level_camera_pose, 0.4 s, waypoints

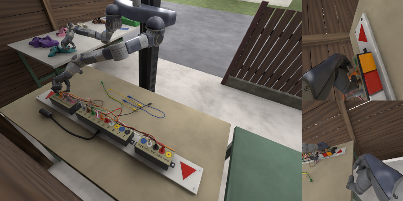R -650 562 1152, 58 57 -58, -71 0 -70, 11, tips 18 28 106, 18 65 108, 7 43 75, -10 41 66, -22 39 59. L -527 611 655, 11 62 -78, 99 -2 13, 12, tips 18 -28 106, 18 -66 108, 6 -44 74, -10 -40 66, -22 -39 59. Base. Camera 1482, 4 70 72, 100 -6 0
R338640538558557442429500430011t500500500i500500500m500500500r500500500l500500500 L368653414511562422599498513012t500500500i500500500m500500500r500500500l500500500 B500500500

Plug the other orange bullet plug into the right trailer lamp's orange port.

L370652411529561426590510543012t500501501
